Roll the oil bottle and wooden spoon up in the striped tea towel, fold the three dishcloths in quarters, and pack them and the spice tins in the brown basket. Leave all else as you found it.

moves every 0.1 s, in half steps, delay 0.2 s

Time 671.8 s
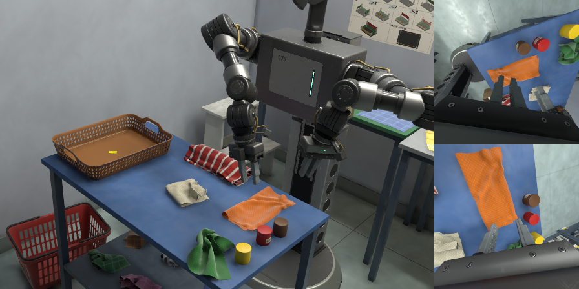C528 R540707579521595479564470429040e509607647 L579692570478597511406482471014e654622548

R503506524515542497500 L487464448492500502500e501462512
R507512517513542498500 L471480457492500502500e476478503
R511520508513542498500e504526488 L450496466491500500500
R514522503513542500500e507540483 L441506471492502498500
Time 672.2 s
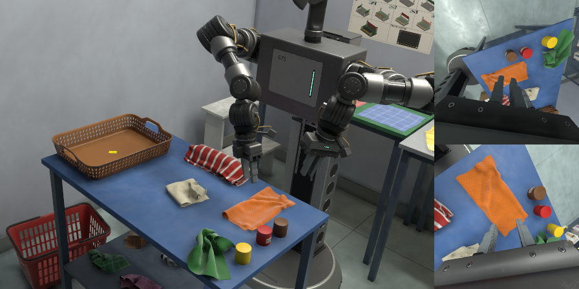C528 R540708584518597483538477410040e506609648 L577684558475597507407478471014e656613551

R512524502513544500500e511538483 L440508472492502498500
R514522503512544499500e517526484 L442506473491502500500
R516522504511544501500 L443504474491502500500
R518522505511544501500 L443504474491502500500
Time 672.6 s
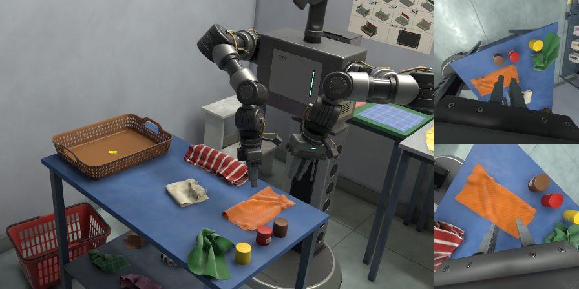C528 R543713585514598487506486401040e507616645 L566684551476597502406477473014e643610551

R516522504509542500500 L442506473491502500500
R514524503508544502500 L440506472492502498500
R513524505510544503500 L440504472492502498500
R516524504510544503500 L442504473491502500500
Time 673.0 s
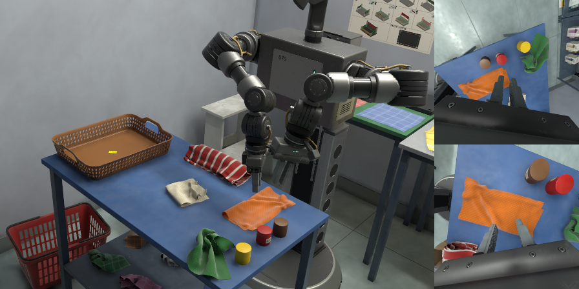C528 R547717586510599491474494404040e511621642 L553685545477597496406476476014e630609551

R514522503507542504500 L443504471491500500500
R510528503504532502500 L443506471491500500500
R504536502502522501500 L442506473490502497500
R501540503500516500500 L442504473490502497500
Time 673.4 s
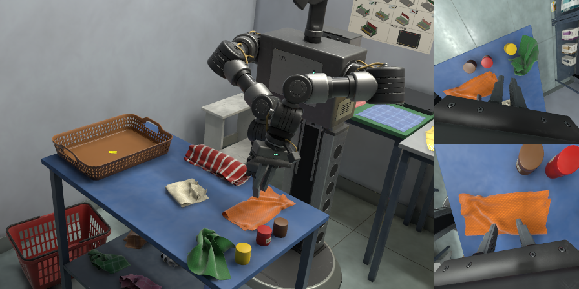C528 R550723587506600495444499417040e516627639 L541686539478597491405476479014e616610554

R501536503500514500500 L443504474491502500500
R501522503500510500500 L465502486
hold
R500498500500500500500 L503498499
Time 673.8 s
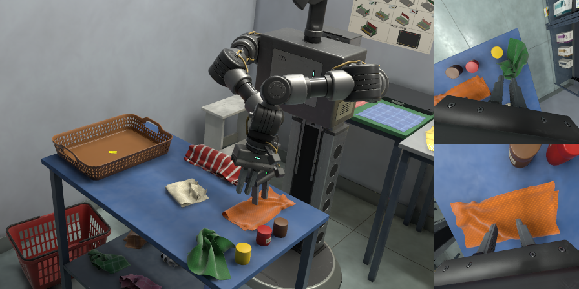C528 R550730587505600495433500426040e517634638 L528688533479597485404477482014e601611558

hold
R500500500
hold
hold
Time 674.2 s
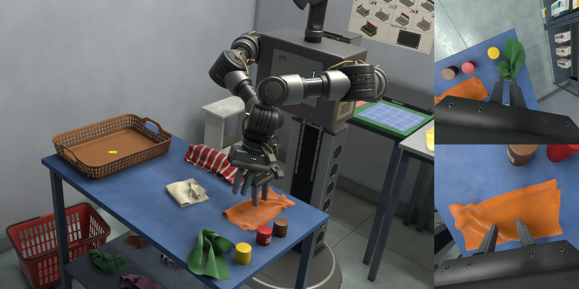C528 R551731587505600496431500427040e517635638 L527688532479596484405476482014e600611559

R500510500
R498520499
R497524501
R497522501498500499500
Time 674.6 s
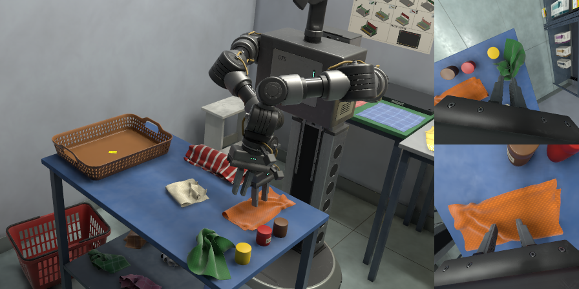C528 R550732587505600496431500427040e517635638 L527688532479596484405476482014e600611559

hold
R499504502
R500500500
hold
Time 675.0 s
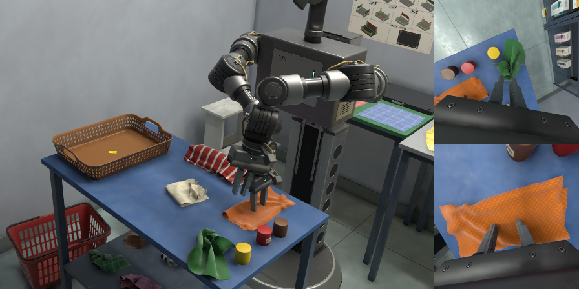C528 R550737587505600495431500427040e517639638 L527688532479596484405476482014e600611559

R500500500
R500502500
R500506500
R500506500
R500506500
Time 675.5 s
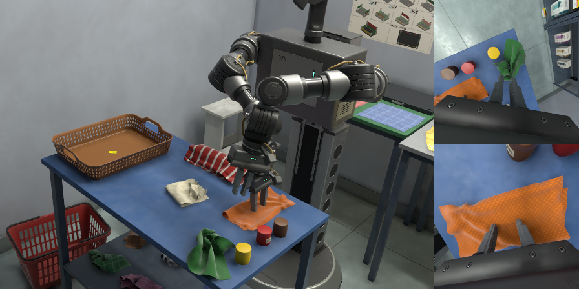C528 R550737587505600495431500427040e517639638 L527688532479596484405476482014e600611559

R499506502
R499506502
hold
hold
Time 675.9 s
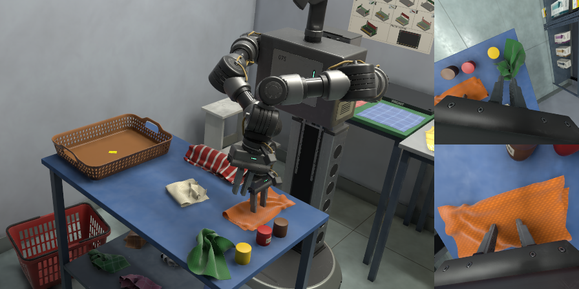C528 R550738587505600495431500427040e517639638 L527688533479596484405476482014e600611559

R500508500500500500497
R500506500
R499506502500500500497
hold
R500506500500500500497
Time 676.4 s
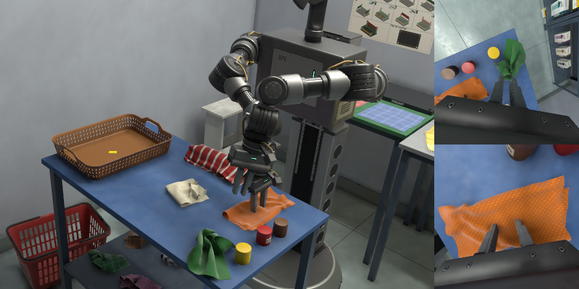C528 R550738587505600495431500427035e517639638 L527688533479596484405476482014e600611559

hold
R500506500500500500497
hold
R499508502500498500497
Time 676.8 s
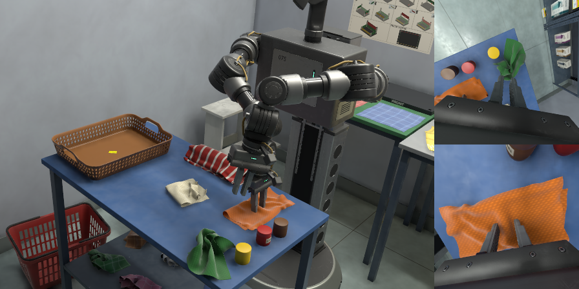C528 R550738587505600495431500427029e517639638 L527688533479596484405476482014e600611559

hold
R500506500500500500497
hold
R500506500500500500497
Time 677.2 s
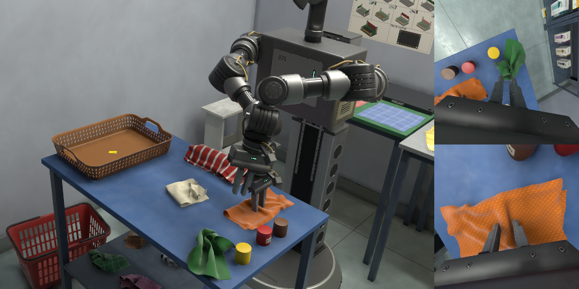C528 R550738587505600495432500427024e517639638 L527688533479596484405476482014e600611559

hold
R501508503500500500497
hold
R500506500500500500497
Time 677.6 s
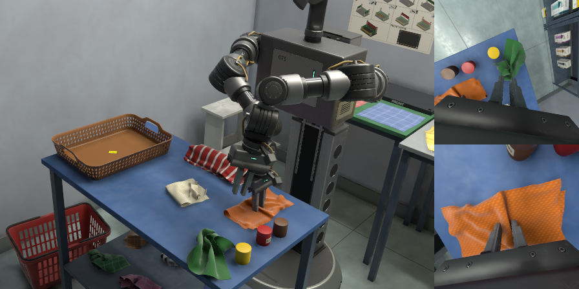C528 R550738587505600495432500427019e518639638 L527688533479596484405476482014e600611559

hold
R500506500500500500497
hold
R500508500500500500497
